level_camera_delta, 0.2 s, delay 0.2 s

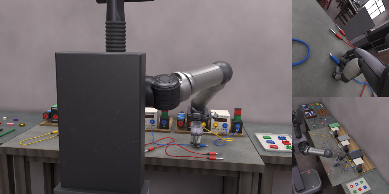R 239 472 1274, 0 100 0, -23 0 -97, 12, tips 14 22 91, 14 56 91, 5 37 62, -8 34 56. Base. Camera 469, 0 19 98, 100 -1 0

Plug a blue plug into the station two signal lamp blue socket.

R500499501500500500491t500505500i501492501m500500500r500500500 B500500500
